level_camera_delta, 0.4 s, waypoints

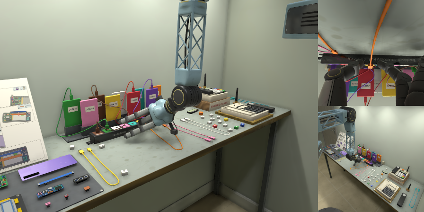R -51 371 961, -54 60 59, -75 -3 -66, 37, tips 0 -32 175, 30 126 156, 0 28 176, -30 129 153. Base. Camera 1231, 0 29 96, 100 0 0

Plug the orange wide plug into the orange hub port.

R500500500500500500487t500508502i500501499m500494502r500500500 B500500500
